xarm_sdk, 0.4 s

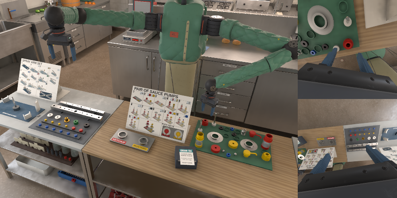R 864 -518 581, 0 0 -100, 0 -100 0, 110. L 513 263 118, 0 1 -100, -56 -83 -1, 63. Base. Camera 1820 171 1044, -81 -20 -55, -24 97 0
right.set_servo_cartesian([863.7, -518.5, 581.2, -179.9, 0.2, 0.0])
right.set_gripper_position(850)
left.set_servo_cartesian([513.1, 263.0, 118.4, -179.7, 0.2, -33.8])
left.set_gripper_position(483)
base.move(0.0, 0.0, 0.0)

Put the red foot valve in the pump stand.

right.set_servo_cartesian([864.2, -517.7, 582.1, -180.1, 0.1, 0.0])
left.set_servo_cartesian([513.3, 258.4, 74.0, -180.0, -0.2, -35.2])
